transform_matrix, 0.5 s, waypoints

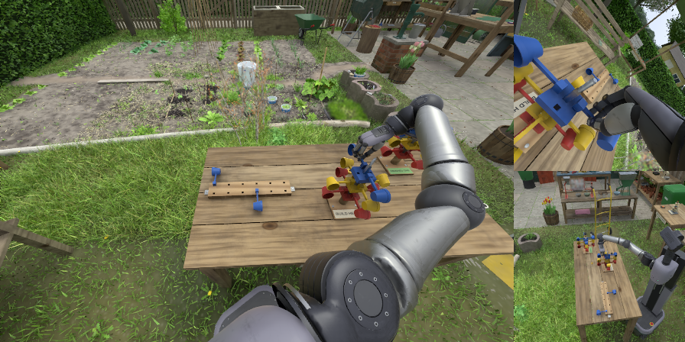R 268 -572 228, 2 2 -100, 48 88 3, 1, tips 13 32 104, 20 46 105, 4 46 105, -8 36 46. Base. Head -33 50. Camera 114 -45 650, 54 -35 -77, -54 -84 0
matrix: -0.876 0.481 0.022 0.268 0.482 0.876 0.019 -0.572 -0.010 0.027 -1.000 0.228; gripper: 0.001; thumb: 0.013 0.032 0.104; index: 0.020 0.046 0.105; middle: 0.004 0.046 0.105; ring: -0.008 0.036 0.046
base: 0.000 0.000 0.000
head: -0.576 0.871

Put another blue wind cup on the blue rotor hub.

matrix: -0.879 0.476 -0.019 0.269 0.475 0.879 0.026 -0.572 0.029 0.014 -0.999 0.220; gripper: 0.006; thumb: 0.013 0.029 0.104; index: 0.020 0.050 0.105; middle: 0.004 0.049 0.105; ring: -0.008 0.035 0.047
base: 0.001 0.000 -0.001
head: -0.573 0.871
